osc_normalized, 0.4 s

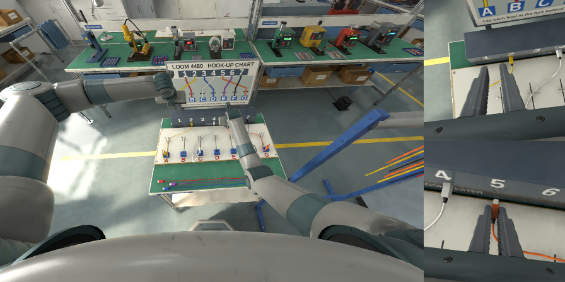R 790 -101 852, 52 3 -86, 7 -100 1, 11. L 734 190 1060, 50 3 -87, 7 -100 0, 19. Base. Head 0 54. Camera 131 1 1594, 58 0 -82, 0 -100 0

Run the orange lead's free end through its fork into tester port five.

[0.001, 0.003, 0.000, 0.006, 0.008, -0.010, 1.00, -0.002, -0.001, 0.002, 0.000, 0.000, 0.000, 0.70, 0.000, 0.000, 0.000, 0.000, 0.000]
